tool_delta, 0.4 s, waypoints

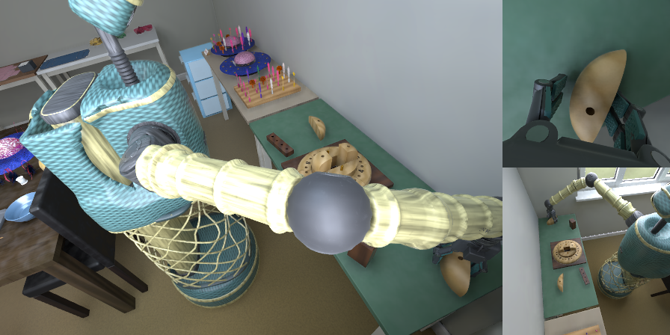R 474 771 302, 0 100 0, 88 0 -48, 74. Base. Camera 803, -11 71 70, 99 15 0

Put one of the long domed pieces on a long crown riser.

R499500501500500500467 B500500500
